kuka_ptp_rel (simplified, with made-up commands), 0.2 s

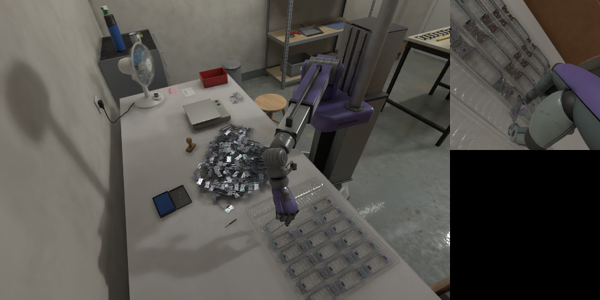R joints -46 86 147 28 -59 -67, 486 563 59, 18 3 -98, -19 98 -1, 15, tips 15 22 122, 15 72 123, 7 34 78, -8 29 71, -17 31 63. Torso joints 554. Base. Camera 736 954 819, -12 -73 -68, -97 24 -9

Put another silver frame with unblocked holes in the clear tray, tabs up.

PTP_REL {A1 0.27, A2 -0.89, A3 5.0, A4 0.63, A5 0.28, A6 -0.59}
GRIP(0.2)
